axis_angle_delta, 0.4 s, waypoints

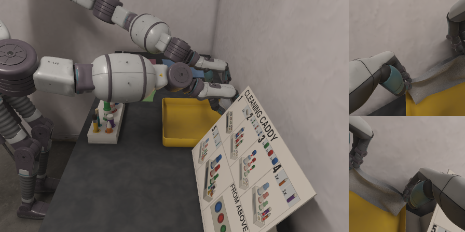R 971 -383 114, 43 0 -90, 90 -2 43, 0, tips 24 56 149, 31 74 154, 6 63 153. L 986 -179 117, 43 0 -90, -90 1 -43, 0, tips 21 -42 152, 30 -59 154, 7 -55 152. Base. Camera 716 -1167 611, 6 84 -54, 100 -4 6

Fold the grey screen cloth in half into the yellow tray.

right position: -1.9 0.0 -2.1; thumb: 0.0 1.9 -0.9; index: -0.1 -1.8 -0.7; middle: 0.0 -0.6 -0.3
left position: -1.9 0.1 -2.2; rotation: 0.01 0.99 -0.15 0.3; thumb: 0.3 -2.9 -1.1; index: -0.1 1.9 -0.9; middle: 0.0 0.4 -0.4
base: 0.0 0.0 0.0
